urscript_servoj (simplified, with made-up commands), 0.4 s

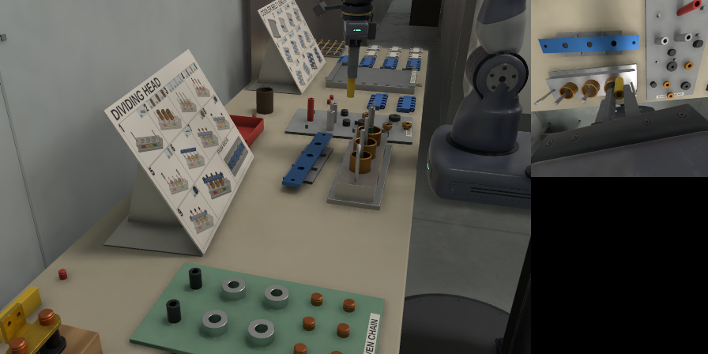R joints -8 7 105 0 68 -3, 374 44 212, 0 -1 -100, 19 -98 1, 17. Torso joints 548. Base. Camera 229 1251 551, 25 -85 -46, -96 -28 -1
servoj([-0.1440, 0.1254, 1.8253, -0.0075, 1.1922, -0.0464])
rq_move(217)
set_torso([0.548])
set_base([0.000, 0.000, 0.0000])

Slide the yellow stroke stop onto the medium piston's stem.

servoj([-0.4243, 0.0529, 1.8453, -0.0022, 1.2412, 0.1118])
rq_move(234)
